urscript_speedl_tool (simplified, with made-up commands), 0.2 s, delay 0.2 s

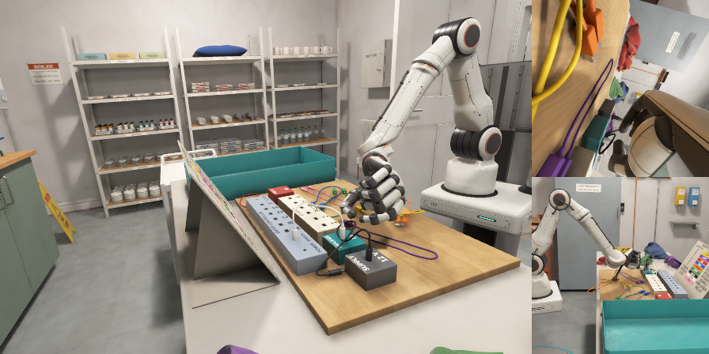R 184 293 606, -80 35 -49, 50 -8 -86, 6, tips 25 47 155, 25 87 157, 9 62 105, -14 57 94, -30 56 84. Base. Camera 388, -2 29 96, 100 6 0

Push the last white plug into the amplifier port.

speedl(in_tool([-0.002, 0.009, 0.088, 0.22, 0.18, 0.11]), a=5)
rq_move(244)
set_thumb([0.000, 0.000, 0.000])
set_index([0.000, 0.000, 0.000])
set_middle([0.000, 0.000, 0.000])
set_ring([0.000, 0.000, 0.000])
set_little([0.000, 0.000, 0.000])
set_base([0.000, 0.000, 0.00])
